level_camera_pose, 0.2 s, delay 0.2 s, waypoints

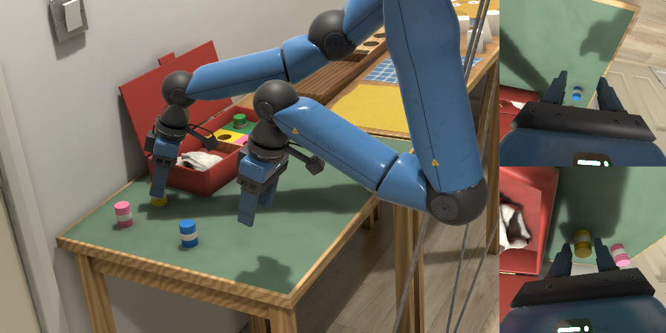R -279 809 1541, -34 94 1, -4 0 -100, 44. L -69 742 1288, -25 96 15, -51 0 -86, 57. Base. Camera 853, -5 45 89, 99 11 0
R430702635466594501496500400044 L483686572475596515449500414057 B500500500

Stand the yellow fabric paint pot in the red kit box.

R430702635466594501496500400023
